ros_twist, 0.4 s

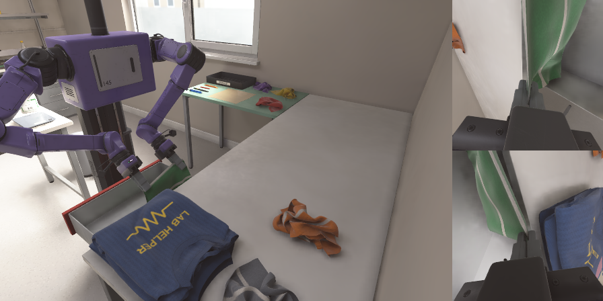R 393 -144 826, 66 12 -74, 75 -7 66, 6. L 387 42 817, 66 20 -72, -75 14 -65, 7. Base. Camera 1076 -549 1416, -52 69 -50, 79 61 0

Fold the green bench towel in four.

right_twist: {linear: {x: 0.003, y: -0.019, z: -0.027}, angular: {x: 0.02, y: 0.05, z: 0.00}}
right_gripper: {position: 0.007}
left_twist: {linear: {x: 0.004, y: -0.018, z: -0.025}, angular: {x: 0.00, y: 0.05, z: 0.03}}
left_gripper: {position: 0.000}
cmd_vel: {linear: {x: 0.000, y: 0.000}, angular: {z: 0.000}}
